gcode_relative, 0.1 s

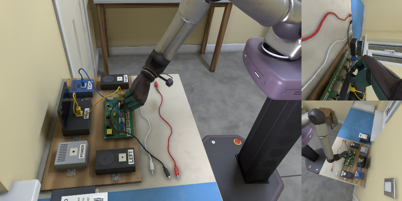R 603 84 64, 77 9 -63, -9 100 4, 0, tips 13 38 123, 16 58 125, 7 45 62, -10 43 55, -22 42 51. Base. Camera 546 690 656, -5 -74 -68, -100 4 3

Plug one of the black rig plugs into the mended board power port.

G91 G1 X0.0 Y0.2 Z1.3
M100 (thumb) -0.4 -2.6 1.7
M100 (index) -0.5 2.6 2.0
